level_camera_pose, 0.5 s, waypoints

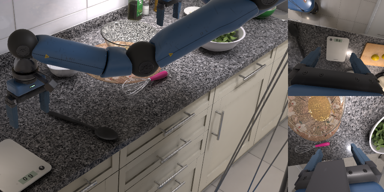R 149 846 1816, 0 100 0, 67 0 75, 94. L -272 815 1076, 0 100 0, -67 0 -75, 94. Camera 1067, 3 56 83, 100 -6 0
R537712704500600500567500575094 L432704519500600500433500425094

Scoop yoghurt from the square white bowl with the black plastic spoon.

R540712709497600503570500572094 L433706522500600500434500425089
